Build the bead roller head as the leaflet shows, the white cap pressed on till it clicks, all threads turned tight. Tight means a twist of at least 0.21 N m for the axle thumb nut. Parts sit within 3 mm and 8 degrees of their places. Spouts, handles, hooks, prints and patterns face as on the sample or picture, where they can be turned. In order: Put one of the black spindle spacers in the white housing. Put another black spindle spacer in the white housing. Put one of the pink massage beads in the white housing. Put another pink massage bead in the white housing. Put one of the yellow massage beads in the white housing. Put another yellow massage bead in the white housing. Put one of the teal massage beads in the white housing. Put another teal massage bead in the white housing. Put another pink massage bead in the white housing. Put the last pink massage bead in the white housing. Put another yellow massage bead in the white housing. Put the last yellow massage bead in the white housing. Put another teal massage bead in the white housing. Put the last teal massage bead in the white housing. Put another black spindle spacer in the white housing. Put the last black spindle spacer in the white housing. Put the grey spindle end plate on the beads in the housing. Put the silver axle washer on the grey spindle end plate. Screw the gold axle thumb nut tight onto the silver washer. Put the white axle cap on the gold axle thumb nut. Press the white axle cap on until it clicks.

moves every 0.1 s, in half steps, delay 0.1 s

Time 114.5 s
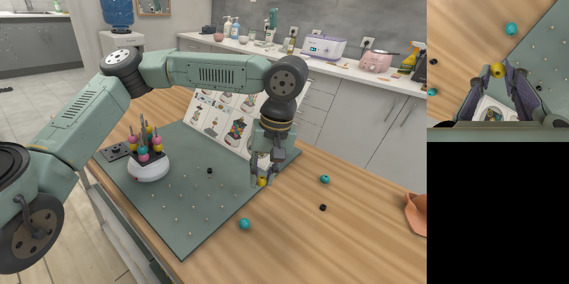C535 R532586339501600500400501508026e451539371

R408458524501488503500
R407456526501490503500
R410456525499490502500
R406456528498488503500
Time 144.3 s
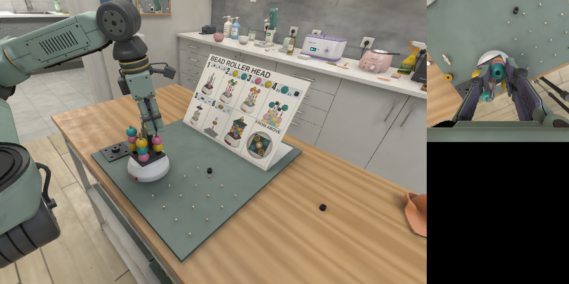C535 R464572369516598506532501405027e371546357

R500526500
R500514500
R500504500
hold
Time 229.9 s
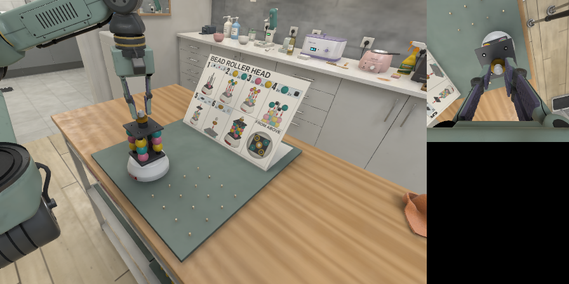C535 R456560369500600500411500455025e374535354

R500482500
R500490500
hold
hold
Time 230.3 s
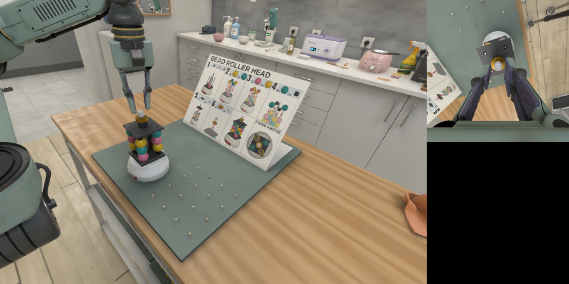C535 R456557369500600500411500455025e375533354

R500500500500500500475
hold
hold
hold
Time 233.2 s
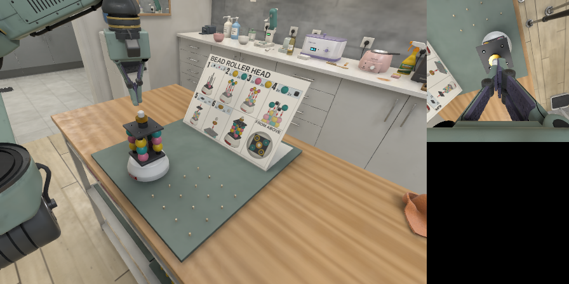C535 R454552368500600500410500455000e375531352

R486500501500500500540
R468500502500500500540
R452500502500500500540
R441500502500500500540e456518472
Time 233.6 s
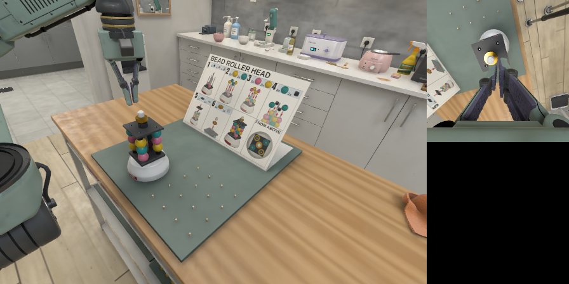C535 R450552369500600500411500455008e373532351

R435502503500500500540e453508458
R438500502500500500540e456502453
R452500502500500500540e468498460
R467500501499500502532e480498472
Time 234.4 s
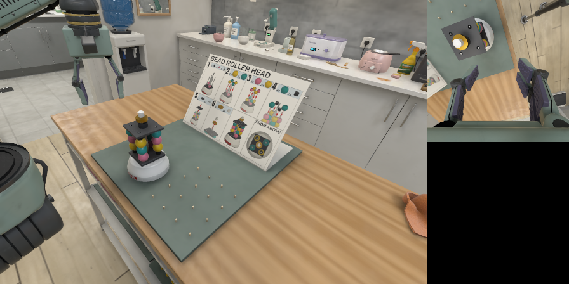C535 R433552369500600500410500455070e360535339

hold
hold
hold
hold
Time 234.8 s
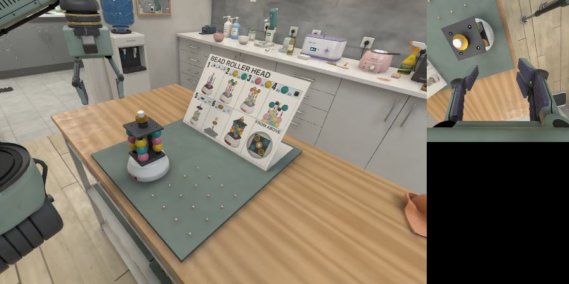C535 R434552369500600500410500455070e360535339

hold
hold
hold
hold
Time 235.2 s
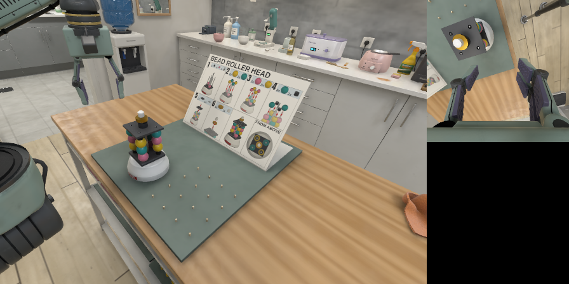C535 R434552369500600500411500455070e360535339

done
